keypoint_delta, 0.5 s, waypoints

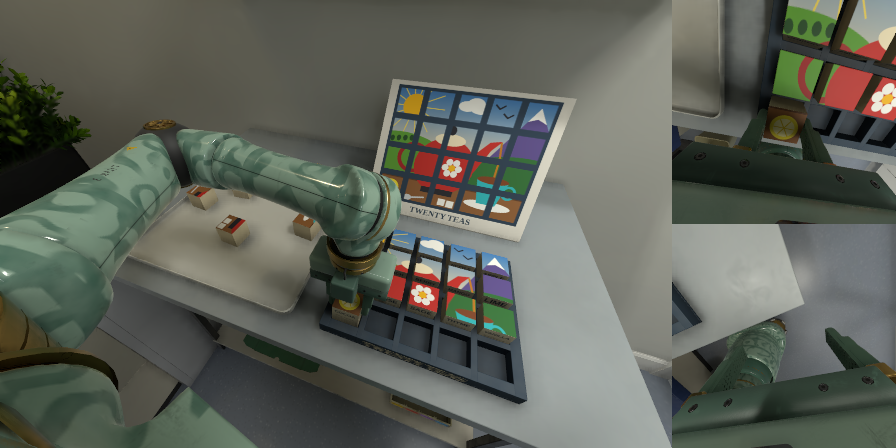R 366 370 -31, 0 100 0, 87 0 -50, 110. L 22 393 213, 0 100 0, 94 0 -35, 45. Base. Head 30 45. Camera 449, 0 71 71, 100 0 0

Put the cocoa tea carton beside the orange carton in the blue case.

R500500500 L500514500514500494486500505
